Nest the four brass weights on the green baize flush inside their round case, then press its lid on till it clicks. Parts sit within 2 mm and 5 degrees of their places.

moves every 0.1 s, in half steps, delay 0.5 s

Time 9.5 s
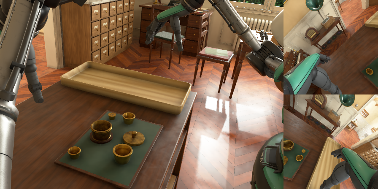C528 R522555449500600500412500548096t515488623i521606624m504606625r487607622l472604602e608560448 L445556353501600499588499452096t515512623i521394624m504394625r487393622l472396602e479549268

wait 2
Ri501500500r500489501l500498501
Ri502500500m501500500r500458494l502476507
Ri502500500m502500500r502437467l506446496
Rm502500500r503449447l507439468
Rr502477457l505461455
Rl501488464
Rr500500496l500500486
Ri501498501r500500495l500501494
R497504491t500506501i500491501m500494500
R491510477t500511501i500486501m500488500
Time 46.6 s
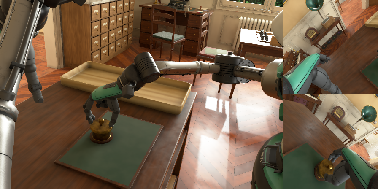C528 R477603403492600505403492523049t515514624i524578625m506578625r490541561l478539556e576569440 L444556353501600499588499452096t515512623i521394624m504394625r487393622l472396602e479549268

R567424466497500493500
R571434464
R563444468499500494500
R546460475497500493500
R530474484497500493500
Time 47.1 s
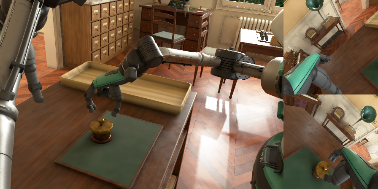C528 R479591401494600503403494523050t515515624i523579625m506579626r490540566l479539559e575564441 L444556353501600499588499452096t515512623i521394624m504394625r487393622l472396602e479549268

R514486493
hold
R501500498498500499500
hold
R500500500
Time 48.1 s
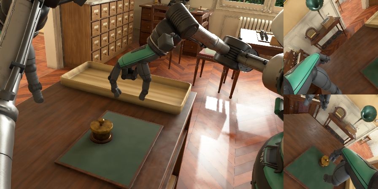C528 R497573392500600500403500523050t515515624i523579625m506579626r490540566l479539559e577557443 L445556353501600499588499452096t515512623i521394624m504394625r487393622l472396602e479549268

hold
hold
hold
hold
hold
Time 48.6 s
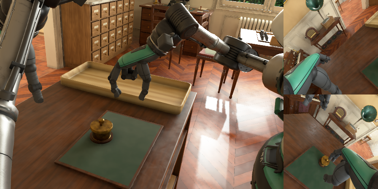C528 R497573392500600500403500523050t515515624i523579625m506579626r490540566l479539559e577557443 L445556353501600499588499452096t515512623i521394624m504394625r487393622l472396602e479549268

hold
hold
hold
hold
hold
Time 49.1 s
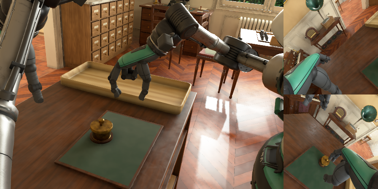C528 R497573392500600500403500523050t515515624i523579625m506579626r490540566l479539559e577557443 L445556353501600499588499452096t515512623i521394624m504394625r487393622l472396602e479549268

done
